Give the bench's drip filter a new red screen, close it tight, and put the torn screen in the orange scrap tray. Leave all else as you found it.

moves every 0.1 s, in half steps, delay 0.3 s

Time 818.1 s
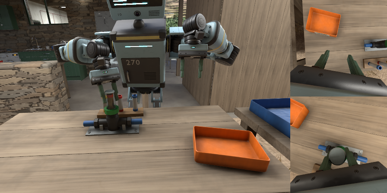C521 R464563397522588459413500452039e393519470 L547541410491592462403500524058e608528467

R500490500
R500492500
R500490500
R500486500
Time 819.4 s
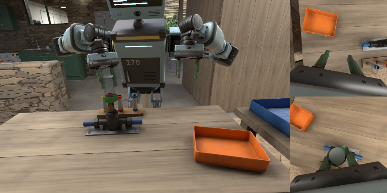C521 R464544398522588459412500452039e394509469 L538542409489592462404500528058e601529462

R410498530500522500500e432494542 L396506491498518501500
R405506531500522500500 L399506492498518501500
R405504531500522500500 L399504492498518501500
R405508531502524499500 L399508492500518500500
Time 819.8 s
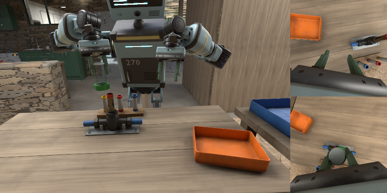C521 R451536402518588457408500461039e383506476 L517544407484592464409500541058e585530454

R405506531502524499500 L399506492498518501500
R413506528501520502500 L399506492498518501500
R425504525501518502500 L400506494498516501500
R447502518500514500500 L407506494498516501500
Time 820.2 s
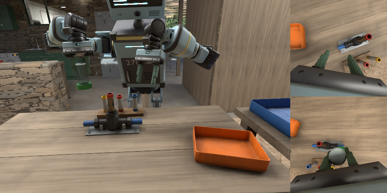C521 R428537409510588454402501480039e369508488 L491545405478591466416500554058e568528449

R469502511500508500500 L422506494498514501500
R486502504 L446504494498510501500
L467502497
L484500498500502500500
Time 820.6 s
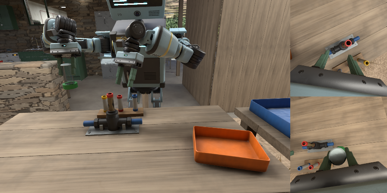C521 R416538414505588453400500490039e363509495 L473546404474591468422500563058e551526448

L494498499500502500500
hold
hold
hold
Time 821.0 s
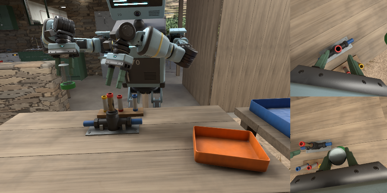C521 R415538414504588454400500491039e363509495 L467546403473591469425500566058e547525448

L498506497
L495514492500500500496
L490524485500498500500
L490530480500498500496
L489534483500500500496
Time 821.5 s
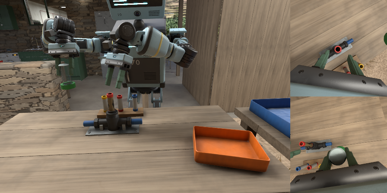C521 R415538414504588454400500491039e363509495 L466547403473591469425500566058e546526448

L488534486498500501496
L492528491500500500496
L496518493500500500496
L498508497500500500496
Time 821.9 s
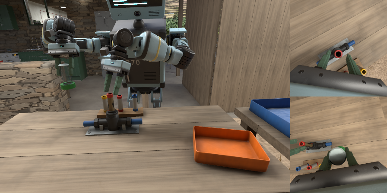C521 R415538414504588454400500491039e363509495 L464554399473591469425500566048e544528448

hold
hold
L500500500500500500496
hold
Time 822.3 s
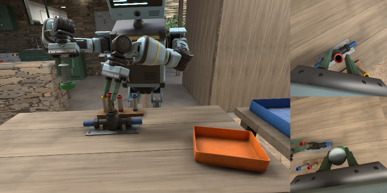C521 R415538414504588454400500491039e363509495 L463557398473591469425500566042e543529449

L500500500500500500496
hold
L500500500500500500496
hold
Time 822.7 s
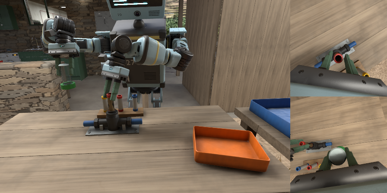C521 R415538414504588454400500491039e363509495 L463557398473591469425500566034e543529449

L500500500500500500496
hold
L500500500500500500496
hold
